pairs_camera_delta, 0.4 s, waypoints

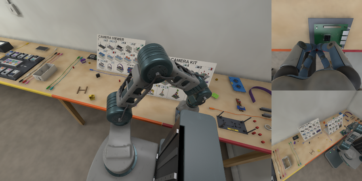R 286 168 719, 0 63 77, 50 67 -55, 7, tips 0 -13 157, 13 0 157, 0 13 157, -13 0 156. Base. Head -74 50. Camera 720, 0 -64 -77

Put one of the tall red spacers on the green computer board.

position x=+0 y=+6 z=+7 grip=-7 thumb thumb_x=+0 thumb_y=+5 thumb_z=-2 index index_x=-8 index_y=+0 index_z=-4 middle middle_x=+0 middle_y=-8 middle_z=-4 ring ring_x=+7 ring_y=+0 ring_z=-4 | base forward=+0 left=+0 turn_left=+0.0
